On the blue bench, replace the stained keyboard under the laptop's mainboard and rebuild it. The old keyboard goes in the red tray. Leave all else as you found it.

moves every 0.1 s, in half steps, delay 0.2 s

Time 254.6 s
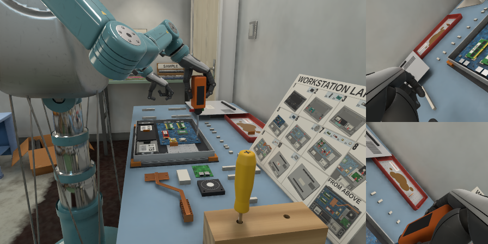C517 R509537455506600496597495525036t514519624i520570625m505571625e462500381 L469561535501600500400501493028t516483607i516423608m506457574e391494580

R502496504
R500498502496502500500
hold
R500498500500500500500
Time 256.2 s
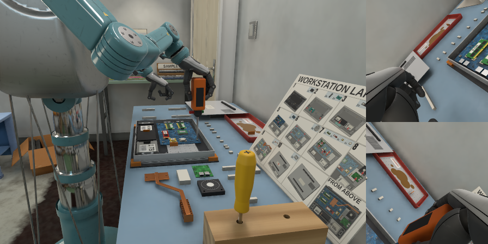C517 R509539455506599492597496525036t516519624i520570625m503570625e462500383 L469561535501600500400501493028t516483607i516423608m506457574e391494580

hold
hold
R498518496
hold
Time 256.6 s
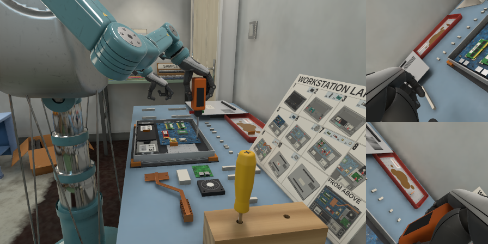C517 R509539456506599492597496525036t515519624i520570625m504570625e462501383 L469561535501600500400501493028t516483607i516423608m506457574e391494580

hold
hold
hold
hold
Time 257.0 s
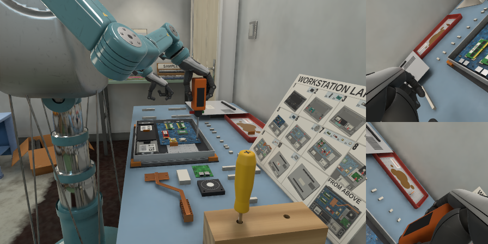C517 R509539456506599492597496525036t514519624i520570625m504571625e462501383 L469561535501600500400501493028t516483607i516423608m506457574e391494580

hold
hold
hold
hold
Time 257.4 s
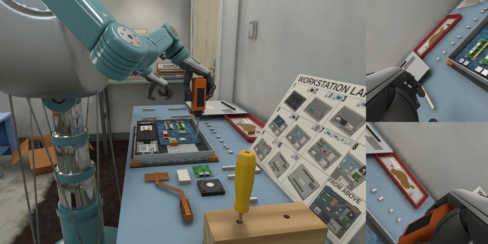C517 R509539456506599492597496525036t514519624i520570625m504571625e462501383 L469561535501600500400501493028t516483607i516423608m506457574e391494580

hold
hold
hold
hold
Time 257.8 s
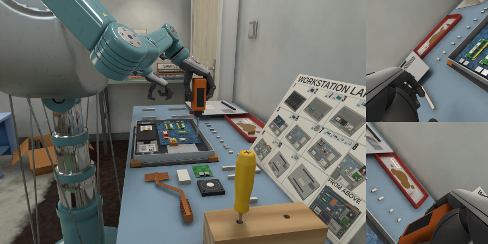C517 R509539456506599492597496525036t514519624i520570625m504571625e462501383 L469561535501600500400501493028t516483607i516423608m506457574e391494580

hold
hold
hold
hold
